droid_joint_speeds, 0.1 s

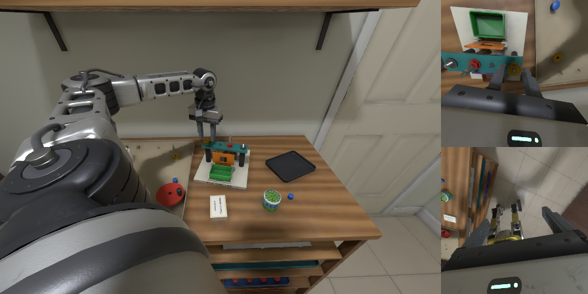R joints 138 45 -107 108 -53 97 -120, 361 -181 365, 0 0 -100, 0 -100 0, 110. L joints 97 87 -100 89 -90 88 -146, 371 529 141, 0 0 -100, -53 85 0, 38. Torso joints 448. Base. Head 53 37. Camera 92 69 495, 48 64 -60, 80 -60 0

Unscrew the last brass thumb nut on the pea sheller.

[0.00, 0.00, 0.00, 0.00, 0.00, 0.00, 0.00, 0.00, -0.07, -0.03, -0.04, -0.03, 0.00, -0.11, -0.01, 0.66, 0.000, 0.000, 0.000, 0.00, 0.00, 0.00]
